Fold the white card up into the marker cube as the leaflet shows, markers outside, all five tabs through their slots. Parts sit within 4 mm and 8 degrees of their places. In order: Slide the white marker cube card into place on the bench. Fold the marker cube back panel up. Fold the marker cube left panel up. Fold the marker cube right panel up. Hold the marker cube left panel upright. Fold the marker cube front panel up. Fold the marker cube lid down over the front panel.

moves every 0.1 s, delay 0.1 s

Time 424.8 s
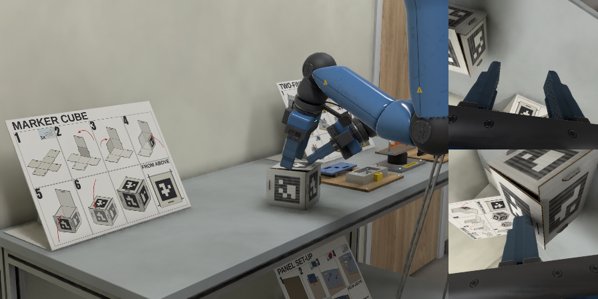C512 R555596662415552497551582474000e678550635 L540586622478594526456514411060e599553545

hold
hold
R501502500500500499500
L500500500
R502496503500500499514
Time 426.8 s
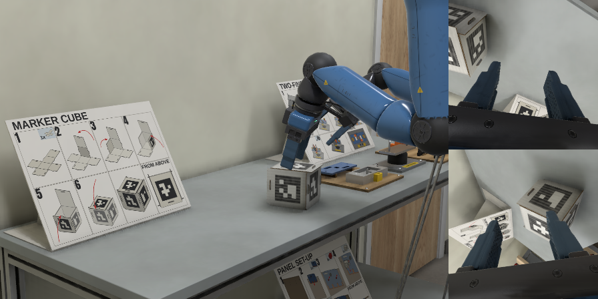C512 R565582688427567486567567468060e661553637 L541586622478594526456514411060e599553545

hold
hold
hold
hold
hold
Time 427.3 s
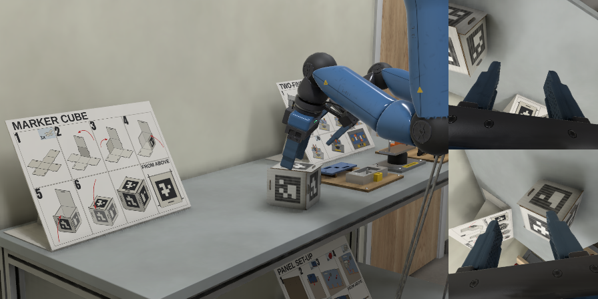C512 R565582688427567487567567468060e661553637 L541586622478594526456514411060e599553545

hold
hold
hold
hold
hold
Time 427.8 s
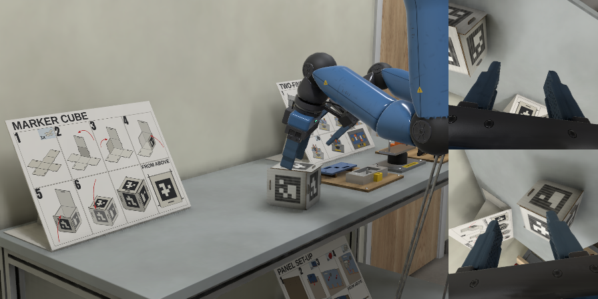C512 R565582688427567487567567468060e661553637 L541586622478594526456514411060e599553545

done
